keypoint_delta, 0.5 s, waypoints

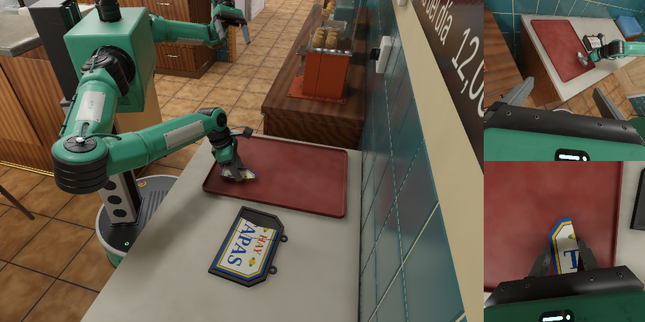R -16 671 752, 37 93 -2, -7 1 -100, 51. L -29 393 1184, 25 63 -74, -78 -32 -54, 110. Camera 702, -1 64 77, 100 1 0

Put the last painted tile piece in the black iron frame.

R500474494501499491502499510 L499500500501499500501499500
